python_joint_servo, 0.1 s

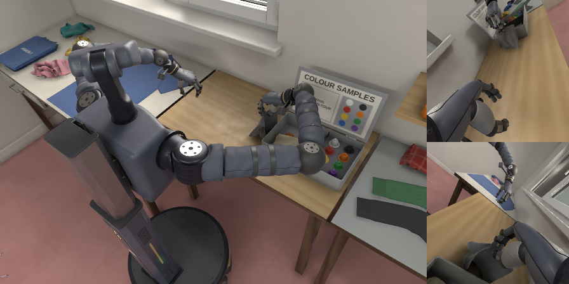R joints 81 54 -86 86 130 -62 -69, 541 -187 125, 1 22 -98, 4 97 22, 0, tips 17 44 122, 24 59 125, 6 57 124, -10 43 56, -22 42 51. L joints 107 61 -120 111 103 -37 -15, 501 201 102, 0 -1 -100, -54 84 0, 46, tips 15 -16 124, 24 -77 125, 6 -77 125, -10 -41 65, -21 -39 59. Torso joints 603. Base. Camera -259 -649 1006, 47 47 -75, 61 -79 -11
right.servo_j([1.413, 0.944, -1.495, 1.507, 2.272, -1.080, -1.197])
right.gripper.move(0.000)
right.move_thumb(0.017, 0.044, 0.122)
right.move_index(0.024, 0.059, 0.125)
right.move_middle(0.006, 0.057, 0.124)
right.move_ring(-0.010, 0.043, 0.056)
right.move_little(-0.022, 0.042, 0.051)
left.servo_j([1.870, 1.058, -2.095, 1.935, 1.790, -0.640, -0.267])
left.gripper.move(0.046)
left.move_thumb(0.015, -0.016, 0.124)
left.move_index(0.024, -0.077, 0.125)
left.move_middle(0.006, -0.077, 0.125)
left.move_ring(-0.010, -0.041, 0.065)
left.move_little(-0.021, -0.039, 0.059)
torso.move(0.603)
base.move(0.000, 0.000, 0.000)

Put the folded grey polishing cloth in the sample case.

right.servo_j([1.379, 0.965, -1.474, 1.488, 2.302, -1.092, -1.253])
right.move_thumb(0.017, 0.057, 0.116)
right.move_index(0.022, 0.049, 0.122)
right.move_middle(0.005, 0.049, 0.120)
right.move_ring(-0.011, 0.043, 0.056)
right.move_little(-0.021, 0.042, 0.051)
